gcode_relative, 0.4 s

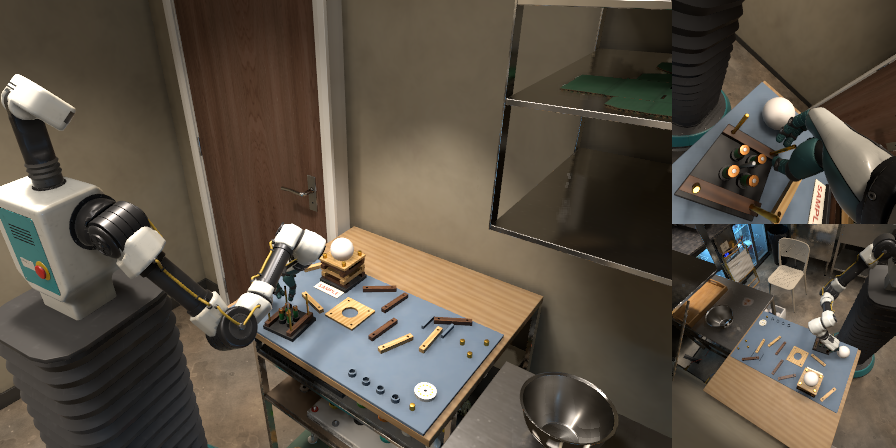R 399 -295 79, 0 -2 -100, 9 100 -1, 22, tips 15 29 124, 24 65 125, 7 65 125, -10 42 58, -22 41 52. Base. Camera -541 -1078 983, 74 47 -48, 51 -86 -5

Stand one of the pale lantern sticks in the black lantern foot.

G91 G1 X6.2 Y-14.9 Z55.9 A0.1 B0.4 C-12.4 S25.0
M100 (thumb) -0.1 -2.3 -0.1
M100 (index) -0.1 1.3 0.1
M100 (middle) 0.0 1.9 0.0
M100 (ring) 0.1 -1.3 5.7
M100 (little) 0.9 -1.2 4.2
